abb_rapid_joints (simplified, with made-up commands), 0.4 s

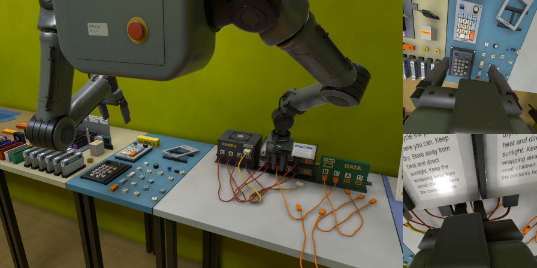R joints 45 39 -73 76 -58 -31 111, 495 -267 53, 14 0 -99, 0 -100 0, 20. L joints -23 1 11 137 39 -102 -47, 305 350 223, 26 0 -97, 0 -100 0, 94. Torso joints 610. Base. Camera -579 -399 593, 85 37 -36, 40 -92 1
T_ROB_R: MoveAbsJ [45.1,39.4,-73.0,75.6,-58.0,-31.4,110.5], v10, fine, tool0;
T_ROB_R: g_MoveTo 20.4;
T_ROB_L: MoveAbsJ [-23.0,0.6,11.0,136.7,38.6,-101.8,-46.6], v10, fine, tool0;
T_ROB_L: g_MoveTo 94.0;
Set_torso [610.3];
Set_base [0.0,0.0,0.0];

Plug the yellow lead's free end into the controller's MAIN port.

T_ROB_R: MoveAbsJ [47.4,45.5,-71.1,85.7,-65.5,-31.6,120.5], v150, fine, tool0;
T_ROB_L: MoveAbsJ [-23.1,0.6,11.0,136.8,38.6,-101.9,-46.5], v10, fine, tool0;
Set_base [-0.1,0.0,0.0];
